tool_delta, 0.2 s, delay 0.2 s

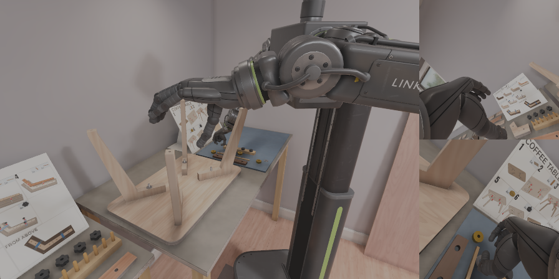R 52 539 1178, 3 100 -4, -76 5 64, 11, tips 14 23 91, 15 56 92, 6 37 63, -8 33 55, -18 33 50. L -48 125 343, -51 85 12, 83 52 -20, 67, tips 12 1 105, 17 -79 106, 3 -79 105, -11 -79 102, -23 -80 90. Base. Camera 605, 0 39 92, 100 1 0

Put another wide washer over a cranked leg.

R454503505492499481510t499493500i499506499m500500500r500500500l500500500 L500500500500500500501t500500500i500500500r500500500l500500500 B500500500
